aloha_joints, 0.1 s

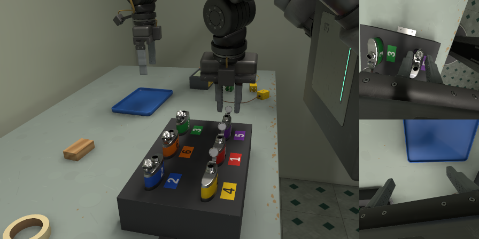R joints 129 28 -128 91 -72 33 147, 563 -289 153, 0 0 -100, 0 -100 0, 110. L joints 129 1 -103 127 -46 18 125, 324 -37 128, -2 -20 -98, -99 13 0, 27. Torso joints 566. Camera 337 614 396, 14 -90 -42, -99 -13 -4
[2.257, 0.023, -1.798, 2.208, -0.796, 0.312, 2.176, 0.24, 2.244, 0.485, -2.237, 1.588, -1.250, 0.579, 2.568, 1.00, 0.566]

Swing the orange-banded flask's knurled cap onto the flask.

[2.300, 0.075, -1.784, 2.187, -0.819, 0.406, 2.134, 0.24, 2.243, 0.484, -2.237, 1.587, -1.250, 0.579, 2.568, 1.00, 0.566]
